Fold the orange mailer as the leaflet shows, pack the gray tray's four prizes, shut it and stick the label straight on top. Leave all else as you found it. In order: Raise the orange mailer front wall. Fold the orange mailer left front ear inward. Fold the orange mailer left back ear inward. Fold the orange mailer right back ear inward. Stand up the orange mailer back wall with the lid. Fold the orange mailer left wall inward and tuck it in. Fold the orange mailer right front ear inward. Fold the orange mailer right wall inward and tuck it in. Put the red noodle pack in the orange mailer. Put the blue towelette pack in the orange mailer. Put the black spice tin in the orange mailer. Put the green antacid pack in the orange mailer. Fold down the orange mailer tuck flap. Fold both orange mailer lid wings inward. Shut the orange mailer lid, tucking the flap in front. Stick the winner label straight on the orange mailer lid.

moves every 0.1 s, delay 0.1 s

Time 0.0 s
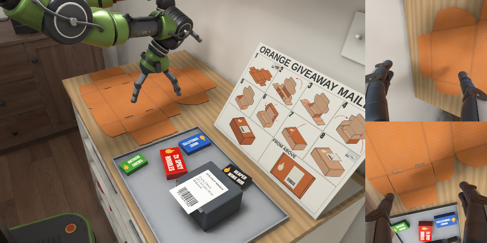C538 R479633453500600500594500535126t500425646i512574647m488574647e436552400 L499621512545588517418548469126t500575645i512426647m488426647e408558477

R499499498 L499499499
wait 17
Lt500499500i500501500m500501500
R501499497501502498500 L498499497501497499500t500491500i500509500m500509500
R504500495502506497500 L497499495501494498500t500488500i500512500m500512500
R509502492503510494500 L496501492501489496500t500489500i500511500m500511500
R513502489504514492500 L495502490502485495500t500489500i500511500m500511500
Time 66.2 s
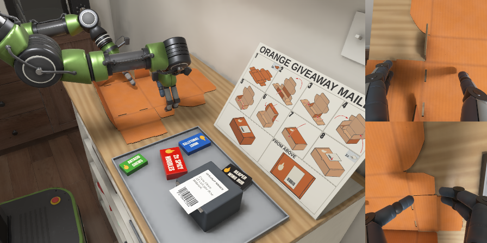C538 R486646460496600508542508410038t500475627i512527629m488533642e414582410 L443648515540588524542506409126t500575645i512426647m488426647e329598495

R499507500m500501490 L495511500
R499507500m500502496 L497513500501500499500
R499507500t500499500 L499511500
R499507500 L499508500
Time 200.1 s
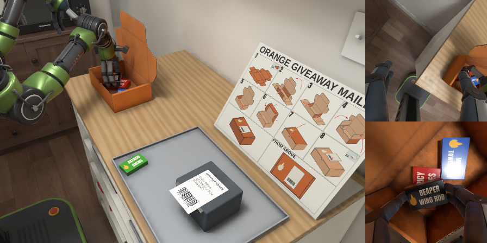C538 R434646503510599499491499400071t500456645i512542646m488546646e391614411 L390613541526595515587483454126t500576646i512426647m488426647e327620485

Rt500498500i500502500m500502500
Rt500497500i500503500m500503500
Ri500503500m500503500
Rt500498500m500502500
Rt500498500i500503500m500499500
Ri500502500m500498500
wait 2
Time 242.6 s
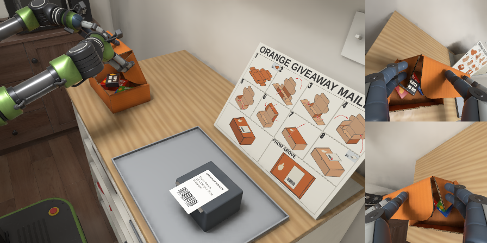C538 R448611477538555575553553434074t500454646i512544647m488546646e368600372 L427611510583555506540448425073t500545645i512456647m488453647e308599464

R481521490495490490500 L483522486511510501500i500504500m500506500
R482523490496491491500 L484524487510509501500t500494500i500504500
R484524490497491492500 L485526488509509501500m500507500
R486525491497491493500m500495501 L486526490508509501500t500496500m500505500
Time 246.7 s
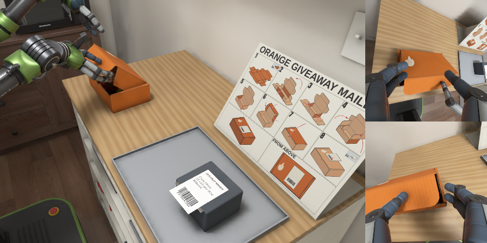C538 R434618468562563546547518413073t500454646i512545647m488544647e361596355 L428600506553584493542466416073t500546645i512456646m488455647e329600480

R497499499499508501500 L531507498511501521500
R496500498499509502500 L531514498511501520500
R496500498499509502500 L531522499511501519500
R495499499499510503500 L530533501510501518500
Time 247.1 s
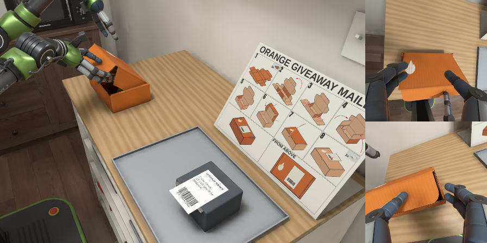C538 R433618468564565540539518410073t500454646i512545647m488544647e363596354 L438604506534594503547486413073t500546645i512456646m488455647e342597485

R495499499499510503500 L527540502509501516500
R496499500499509503500 L521536502507501512500
R497499500499506502500t500501500 L514527501505501508500
R498500499499504501500 L508515501503501504500
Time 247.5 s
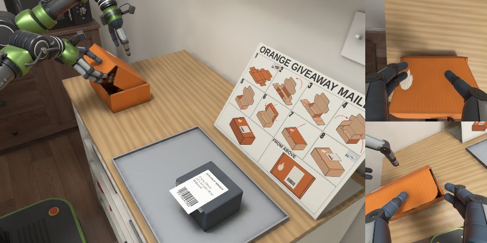C538 R432618467566568533528518406073t500454646i512545647m488544647e366597354 L446617506516598513547504412073t500546645i512456646m488455647e353593486

R498500499 L504508500502500502500
L501503500
hold
hold
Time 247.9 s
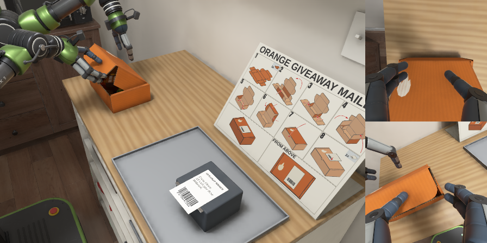C538 R431618467566568530525518405073t500454646i512545647m488544647e366597355 L448620507513598515546508412073t500546645i512456646m488455647e356592486

R499501500 L498501499
R499502500 L496502498
R498504500499501501500 L494504497
R498506499 L492506496500499500500
R498508499 L491507495
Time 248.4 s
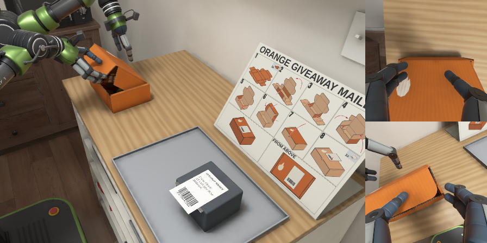C538 R431618467566569530525518405073t500455646i512545647m488544647e367597355 L447621506513598515546507412073t500546645i512456646m488455647e355592486

R498510499500501501500 L490508494500498500500
R498512499 L491508494500498500500
R498515499 L491508494
R498518499499501500500 L492507495500498500500
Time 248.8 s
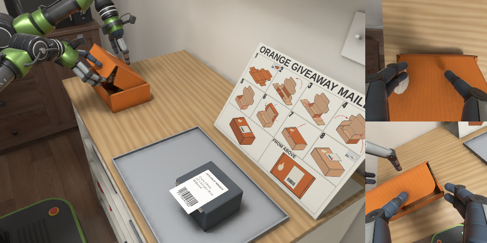C538 R431621467565570530524518405073t500455646i512545647m488544647e367597354 L444623505512598515548507413073t500546645i512456646m488455647e351594484

R498521499 L493506495
R498522499 L493507496500498500500
R498521499 L493507496
R499516499 L494505496500499500500
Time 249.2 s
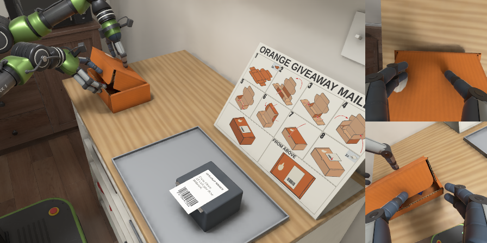C538 R430628467566570529523518404072t500455645i512545647m488544647e367597353 L442626503512598515550507414073t500546645i512456646m488455647e348595483

R499511500 L495504497500499501500
R500507500
hold
Rt500499500
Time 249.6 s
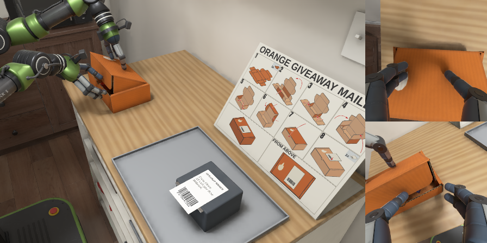C538 R430633466566570529523518404072t500455645i512545647m488544647e366597353 L441627502512598516552507415073t500546645i512456646m488455647e347596482

Lt500499501
hold
hold
R500501500t500499500 L498502498
R499504499 L497504497500500500500
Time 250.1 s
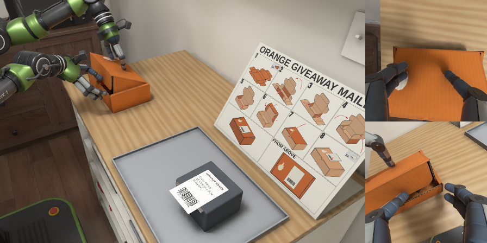C538 R430633466566570529523517404072t500455645i512545647m488544647e366597353 L441627502512598515552507415073t500546646i512456646m488455647e347596482

R498508497 L495506495500499500500
R497509496t500499500 L493508494500499500500
R497508496 L493509494500499500500t500501500
R497506497 L494508495t500502499
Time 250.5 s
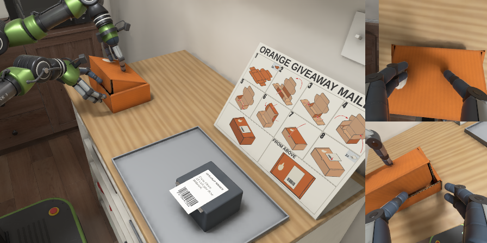C538 R429636465565570528523517404073t500455645i512545647m488544647e366596352 L440629501512598515553506415071t500544646i512456646m488455647e345596481

hold
L497504498
R500499500 Lt500502500m500501500
hold
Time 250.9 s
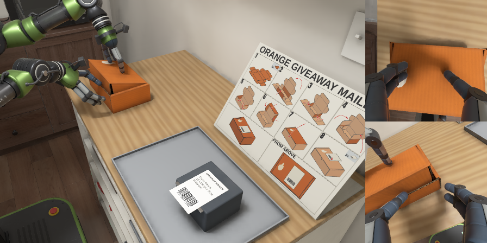C538 R428638465566570528523517404073t500455645i512545647m488544647e366596351 L439630500512598515553506416072t500544645i512456646m488455647e343597481

Lt500503500
R499498499
R496495494
R492490487t500498500 L498503498499500500500
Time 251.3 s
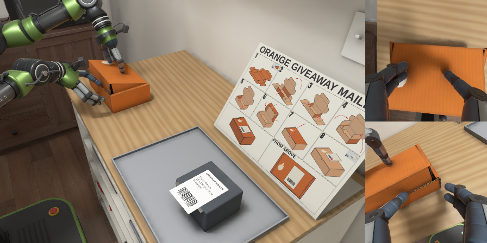C538 R428638465565570528523517404073t500455645i512545647m488544647e366596351 L439630500512598515553506416072t500545645i512456646m488455647e343597481

R489482475t500499500 L497505498
R490476465499501499500t500504500i500496500m500496500 L497506498t500503501
R501475461496501496500t500512500i500488500m500488500 L496508498499499500500
R515476462493501493500t500512500i500488500 L496509497m500501500
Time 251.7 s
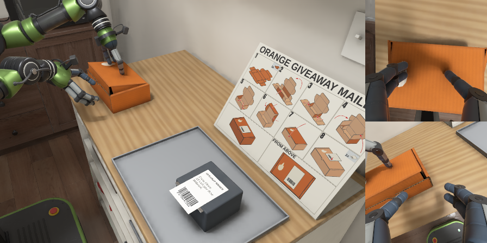C538 R425632456566570528523516404070t500456645i512543647m488542647e364593344 L438631500513598514554505416073t500546645i512456646m488455647e343597481

R530481468489501489500t500512500i500488500m500488500 L496510498499499499500
R540484473485501487500t500508500m500493500 L497510499499499499500t500501500
R546487476483501486500t500507499i500495499m500494499 L498510499
R549489476481500485500t500503500i500497500m500497500 L498509499499500500500
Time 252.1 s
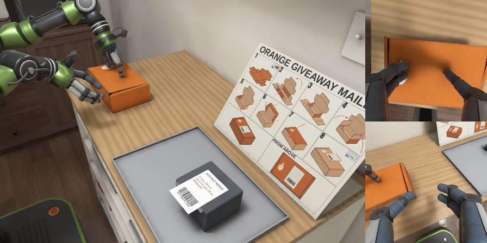C538 R436625444575564518523500403044t500469645i512530647m488530647e357591341 L438634499513598512555503417074t500547646i512456646m488456647e341598480

R549489475480499486500t500505499i500496499m500496499 Lt500499500
R548489473480498487500t500514496i500489497m500489497
R547488472480498488500t500501500i500499500m500499500 L499499500
R547489470479497488500t500509498i500493499m500492499 L499494500
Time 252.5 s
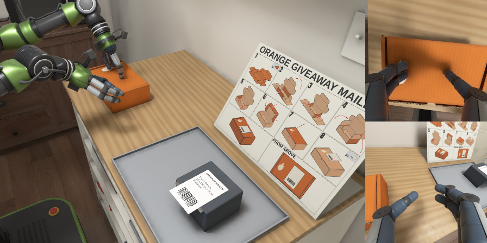C538 R455621434585553504523471407026t500479643i512523645m488522645e352594353 L437636499514598512555502416074t500547646i512456646m488456647e340598480

R546489469478495489500t500494503i500503502m500503502 L500486501t500499500
R545490467478494490500t500496502 L503477501
R543490465479493492500i500503501 L508471500499500501500
R542491463479492493500 L515467497498500502500
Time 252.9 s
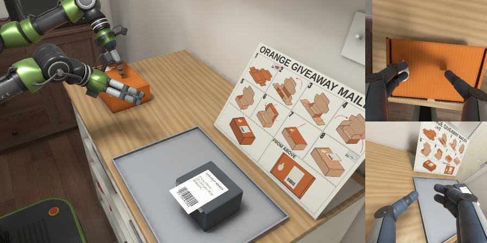C538 R470618424590543498523448418031t500475645i512524646m488524647e352596361 L438631500513598512555502416073t500546646i512456646m488456647e341598480

R540493462479491494500 L523466493495500505500
R539495460479490494500 L529466491494500506500
R537496458480488495500 L529471491494500506500
R534498456480487496500 L523477492495500505500t500496500i500505500m500504500
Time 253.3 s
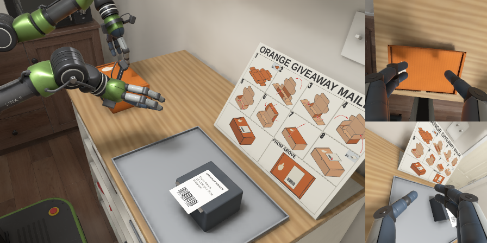C538 R484615411593536499527428436033t500474646i512525646m488524647e356598370 L446620497508599506555501416073t500546646i512456646m488456647e353594484

R530499454481486497500 L513486495t500488500i500512500m500512500
R526500453482485497500 Lt500488500i500512500m500512500
R522501451483484498500 Lt500488500i500512500m500512500
R517502450483483498500 Lt500488500i500512500m500512500
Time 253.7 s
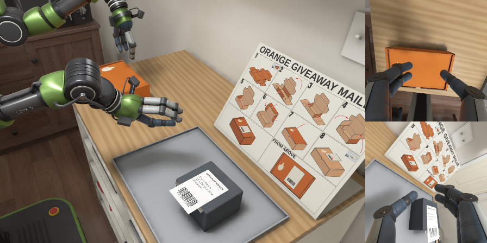C538 R495616395594533508534415459033t500474646i512525646m488524647e363600377 L451615496504600503555500416052t500535646i512466646m488466647e361590485

R513504448484482498500 Lt500496499i500502500m500503499
R509505447485481497500 Lt500488497i500509499m500509498
R503505446487480497500 Lt500498500i500501500m500501500
R496504445488480497500 Lt500490498i500508499m500508499
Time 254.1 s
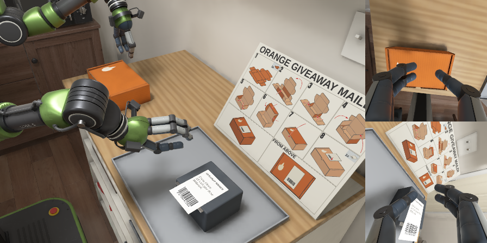C538 R499617377591534523538409484033t500474646i512525646m488524647e371600379 L451615496504600503555500416032t500524644i512475646m488475646e361590485

R490504445489480497500 Lt500501502i500501501m500501501
R485503446489480496500 Lt500494499i500505499m500505499
R480503448490480496500 Lt500503501i500499501m500499501
R479502452491481496500
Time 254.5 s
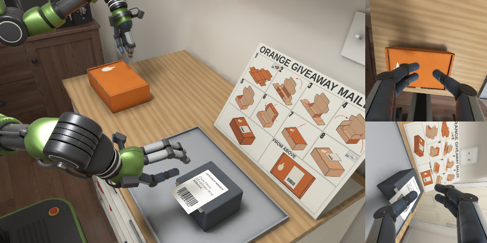C538 R496619358585534541535406505033t500474646i512525646m488524647e379600377 L451615496504600503555500416025t500520645i512479646m488479646e361590485

R481501463494485496500 Lt500504501
R486501475496490497500 L499499500
R491500486497494498500
R494500493
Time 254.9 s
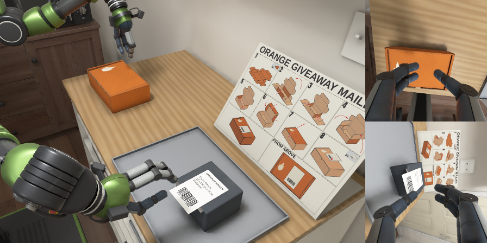C538 R490620346578534553529406518033t500474646i512525646m488524647e384600372 L451615495504600503555500416029t500524645i512478647m488478647e361590485

R497499497
hold
hold
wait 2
R498498500500499500500
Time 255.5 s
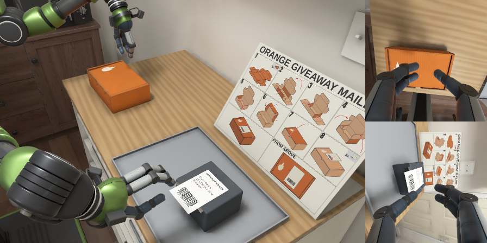C538 R489620345578534553528406519033t500474646i512525646m488524647e385600371 L451615495504600503555500416029t500524645i512478647m488478647e361590485

R498498501 L498499501
hold
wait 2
R498504501501500498500
R498511501502500496500
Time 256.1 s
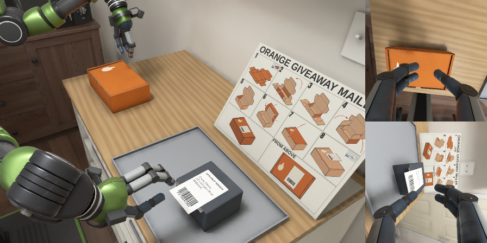C538 R489620345577534554528406519033t500474646i512525646m488524647e385600371 L451615496504600503555500416029t500524645i512478647m488478647e361590486

R498522502504500494500
R500530502506500492500
R502534505506500491500
R505533506506500492500
